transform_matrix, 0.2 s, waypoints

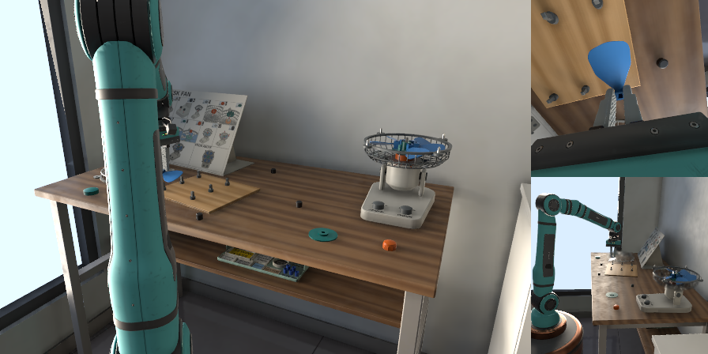R 611 187 82, 0 0 -100, -86 50 0, 13. Base. Camera -497 -293 441, 94 14 -32, 14 -99 0
matrix: -0.505 -0.863 -0.004 0.611 -0.863 0.505 -0.002 0.187 0.004 0.003 -1.000 0.082; gripper: 0.013
base: 0.000 0.000 0.000

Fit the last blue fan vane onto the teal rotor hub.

matrix: -0.631 -0.776 -0.006 0.611 -0.776 0.631 -0.002 0.184 0.005 0.003 -1.000 0.151; gripper: 0.000
